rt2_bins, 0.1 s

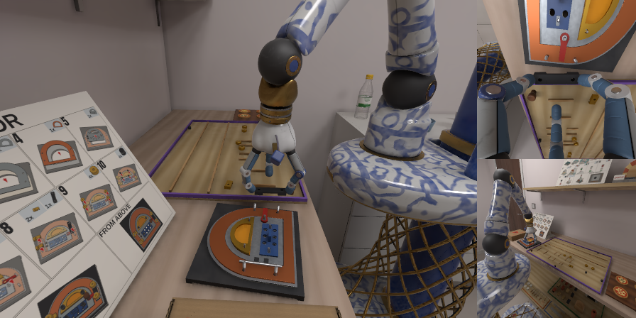R 407 186 70, 0 -12 -99, 87 -50 6, 69, tips 0 -46 146, 39 23 146, -31 18 145. Base. Camera 451 669 348, 5 -90 -42, -100 -6 1

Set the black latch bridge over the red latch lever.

0 128 132 125 127 128 124 159 128 128 128 128 128 128 128 128 128 128 128 128
